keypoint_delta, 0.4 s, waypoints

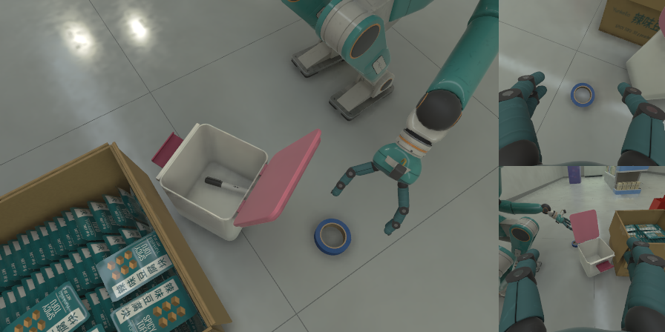R -227 408 653, 60 31 -74, -78 1 -63, 126, tips 0 -75 146, 12 74 147, -12 74 147. L 232 699 256, -45 72 -53, -79 -4 61, 110, tips 0 64 146, 12 -63 147, -12 -63 147. Camera 912, -1 89 45, 100 1 0

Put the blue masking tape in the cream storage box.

L480626519510513494526501500t500500500i500499500m500499500
